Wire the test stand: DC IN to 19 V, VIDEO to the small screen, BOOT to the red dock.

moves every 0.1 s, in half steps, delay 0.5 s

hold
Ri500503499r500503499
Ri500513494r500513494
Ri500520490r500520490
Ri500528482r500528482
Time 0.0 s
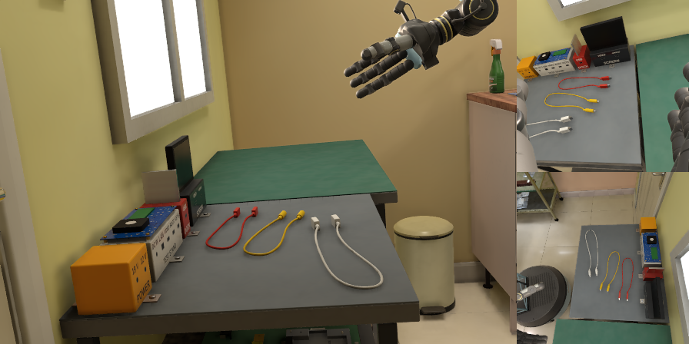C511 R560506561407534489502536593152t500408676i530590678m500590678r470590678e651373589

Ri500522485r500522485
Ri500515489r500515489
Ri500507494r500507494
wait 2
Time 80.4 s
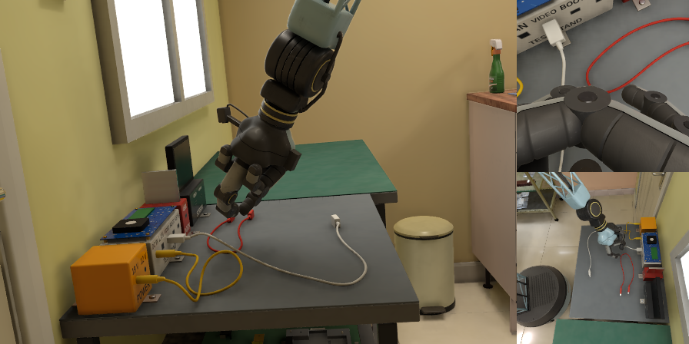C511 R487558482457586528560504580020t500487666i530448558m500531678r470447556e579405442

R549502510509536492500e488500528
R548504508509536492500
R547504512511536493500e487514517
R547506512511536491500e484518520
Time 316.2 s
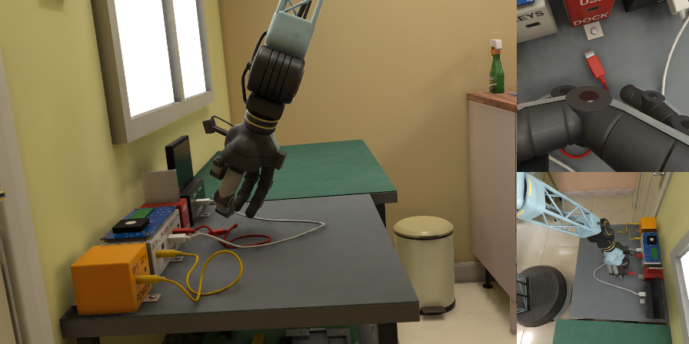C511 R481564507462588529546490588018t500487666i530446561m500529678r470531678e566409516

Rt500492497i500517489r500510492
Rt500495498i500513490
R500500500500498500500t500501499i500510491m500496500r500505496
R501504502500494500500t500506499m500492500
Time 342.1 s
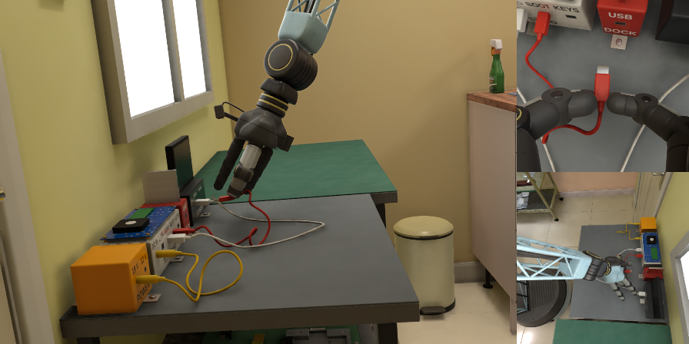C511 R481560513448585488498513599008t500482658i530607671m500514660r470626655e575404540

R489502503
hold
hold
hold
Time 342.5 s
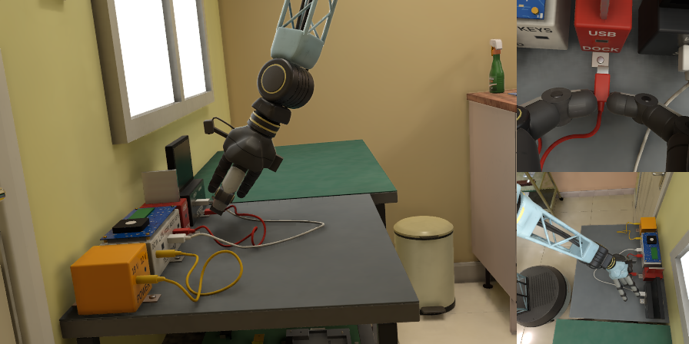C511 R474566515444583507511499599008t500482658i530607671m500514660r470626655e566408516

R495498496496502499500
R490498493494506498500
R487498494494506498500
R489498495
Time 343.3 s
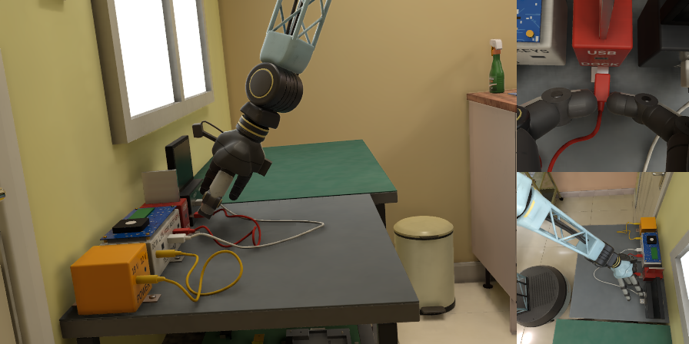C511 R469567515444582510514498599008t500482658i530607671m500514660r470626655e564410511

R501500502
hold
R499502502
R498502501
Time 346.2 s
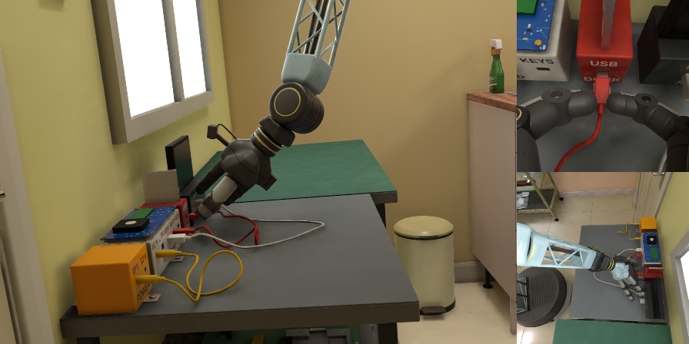C511 R466567515427567509512500599008t500482658i530607671m500514660r470626655e567420534

R500498500501500504500
R500498500502500507500
R500500500501500511500
R501502498500500513500
R502502501500500515500
R502500501501500517500
R502500501501500517500
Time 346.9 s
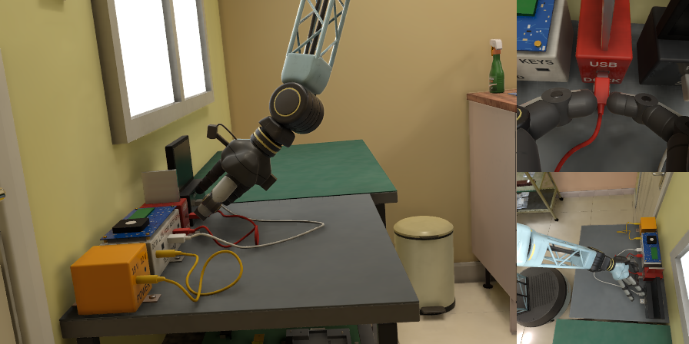C511 R466567515426567509512500599008t500482658i530607671m500514660r470626655e567421535

R501500498502498515500
R500500500502498515500
R502500501499500516500
R502502501500500515500
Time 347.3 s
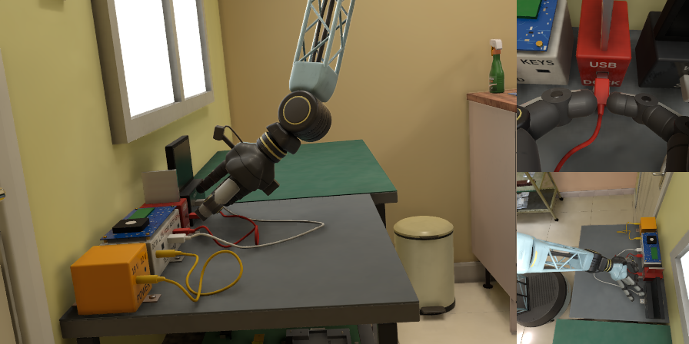C511 R466567515421560509512500599008t500482658i530607671m500514660r470626655e567424538

R500500500501500511500
hold
hold
R500498500
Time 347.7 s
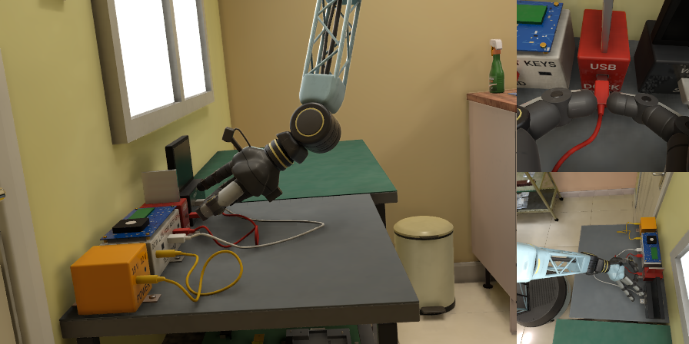C511 R466566515415552510511500599008t500482658i530607671m500514660r470626655e568430542

hold
hold
R504500499
R509498498
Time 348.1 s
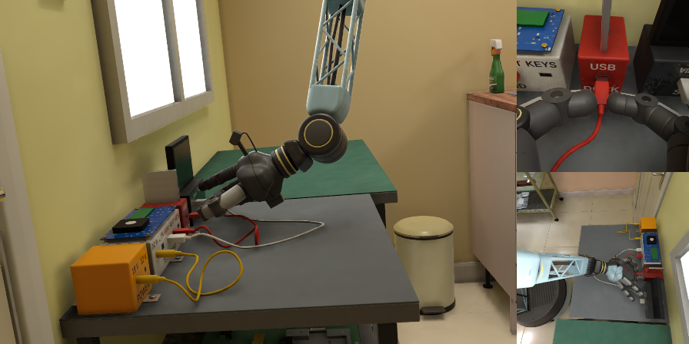C511 R466566515411544510511501599008t500482658i530607671m500514660r470626655e568434543

R517486491
R525474480
R528464456
R524460432
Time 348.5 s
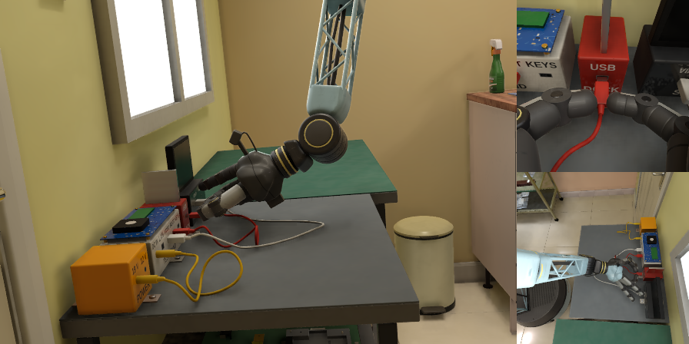C511 R466566515411544510511501599008t500482658i530607671m500514660r470626655e568434543

R515464413
R507470406
R498478401
R492482400498498499500
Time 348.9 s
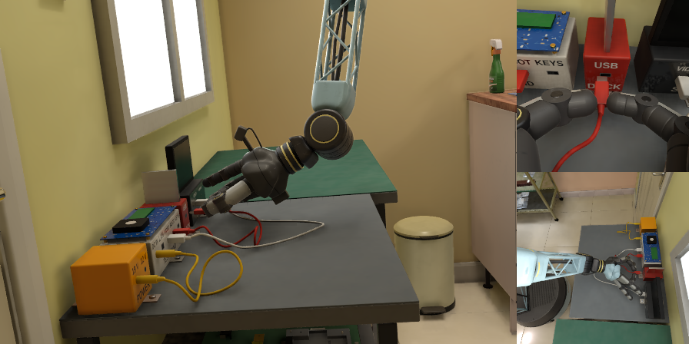C511 R470564513411544510511501599008t500482658i530607671m500514660r470626655e568431543

R487486402
R483488403
R477490401
R472494404501500498500
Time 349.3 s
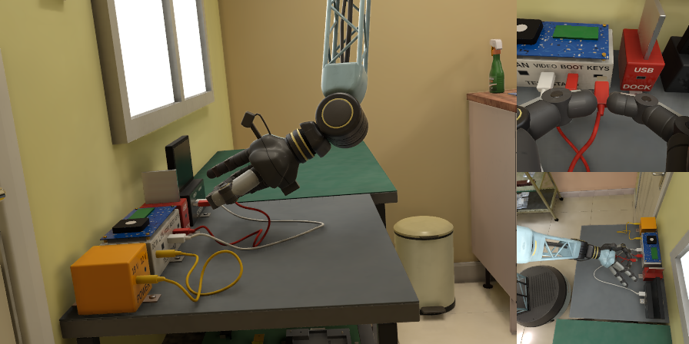C511 R473556496411544510511501599008t500482658i530607671m500514660r470626655e566425534

R465496408
R460498411500498500500
R453502426
R450504443
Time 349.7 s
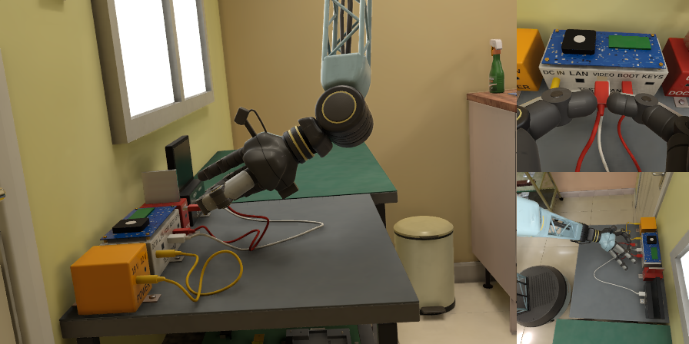C511 R471553475411544508510502599008t500482658i530607671m500514660r470626655e562424521

R456506464
R464504481
R481502494
hold
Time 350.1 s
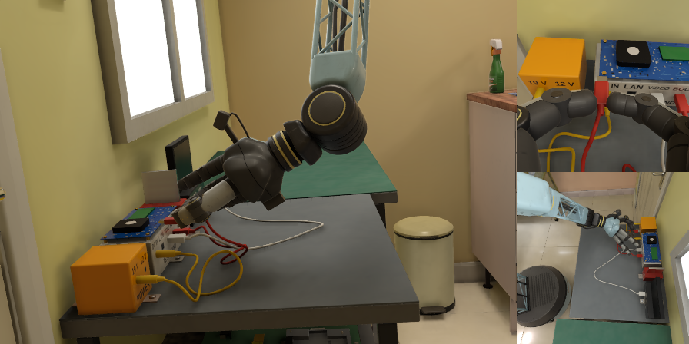C511 R463552455411545508510502599008t500482658i530607671m500514660r470626655e560428506

R499500502
hold
hold
R496502499501500498500
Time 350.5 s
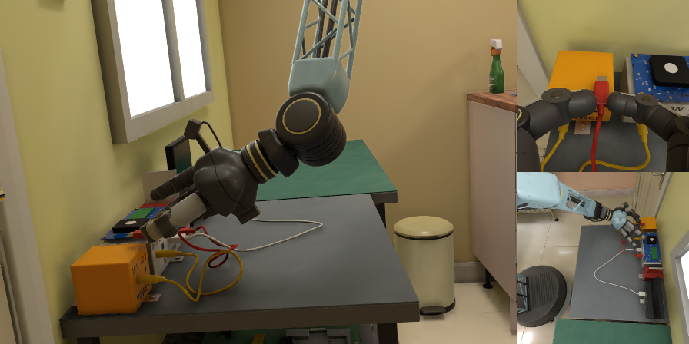C511 R454553446411545508510502600008t500482658i530607671m500514660r470626655e558433498

R490504497
R487506496501502498500
R486508498501502498500
R490508497501500496500
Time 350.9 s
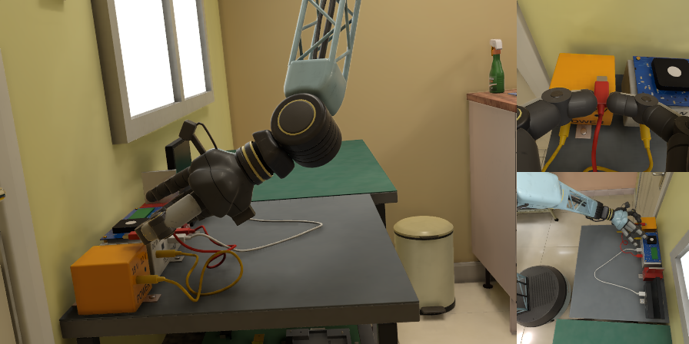C511 R453553446411545508510502600008t500482658i530607671m500514660r470626655e558433498

R494508498
R496506499
R498506499
hold
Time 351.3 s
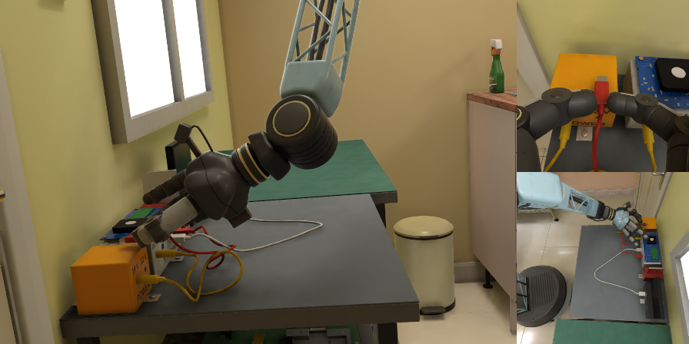C511 R451554446412546508510501599008t500482658i530607671m500514660r470626655e558434497

hold
R502504501
R502506501
hold
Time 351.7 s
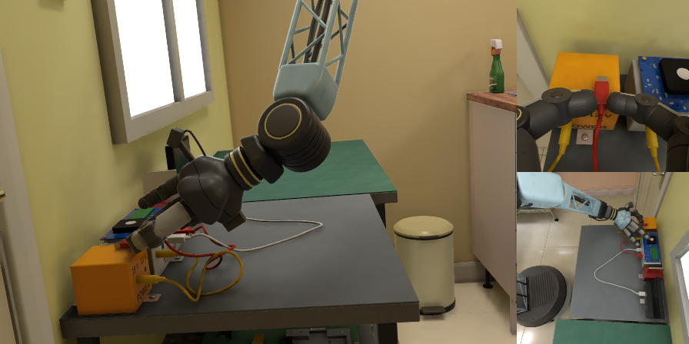C511 R449556445412547509510501599008t500482658i530607671m500514660r470626655e558436496

hold
Rt500506497i500503498
hold
hold
R502506499i500502498
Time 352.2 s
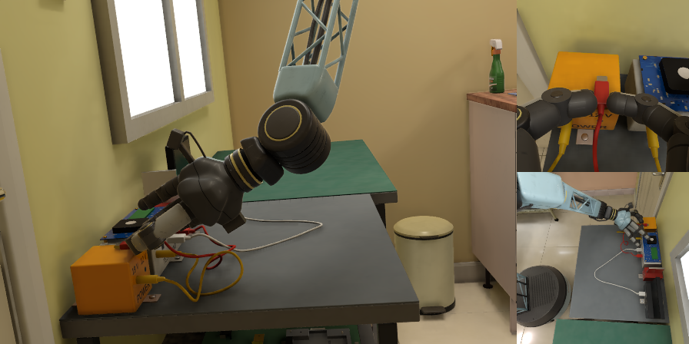C511 R449556445412547509510501599008t500482658i530607671m500514660r470626655e558436496

R504506499
R504508499
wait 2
R504508499
hold
R504508499
R504508499
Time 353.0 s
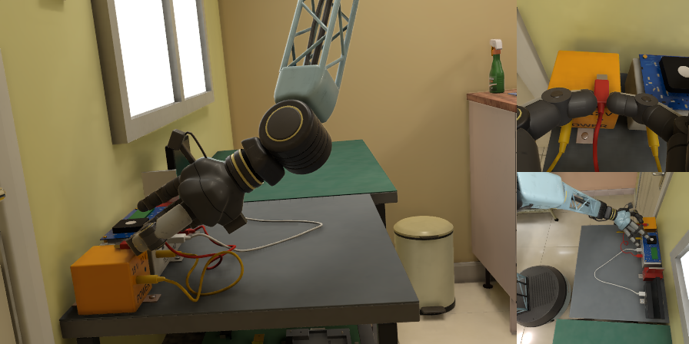C511 R450556445412547509510501599008t500482658i530604673m500514660r470626655e558436496

hold
hold
Rt500502500i500519486m500499500r500498501
Rt500503500m500499500
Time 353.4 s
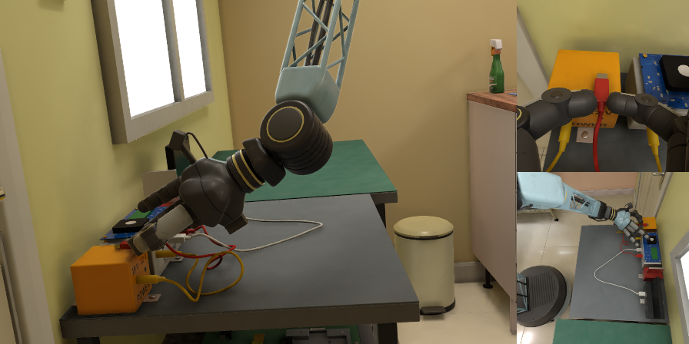C511 R450557445412547509510501599008t500482658i530603673m500514660r470626655e558436496

R502508501i500516488r500499501
Rt500503499m500499499
Rt500503499i500505496
Ri500505496
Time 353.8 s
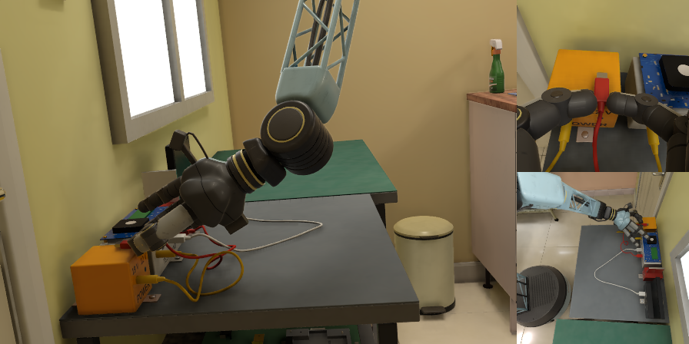C511 R450557445412547509510501599008t500482658i530603673m500514660r470626656e558436496

Rt500504499i500505496
R499504502i500504496
Rt500503498m500497499
Rt500503498i500503497
